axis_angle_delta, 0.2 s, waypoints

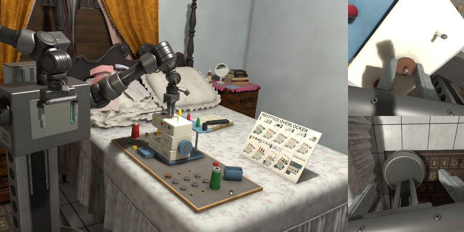R 371 -110 1119, 0 0 -100, 0 -100 0, 110. L 189 660 958, 0 0 -100, 30 -95 0, 31. Base. Camera 1430 -672 1529, -64 70 -30, 72 69 7

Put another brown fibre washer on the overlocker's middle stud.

right position: 0.0 0.0 0.0
left position: 0.0 0.0 -1.1; rotation: -0.92 0.30 0.26 0.5; gripper: 4.6
base: 0.0 0.0 0.0
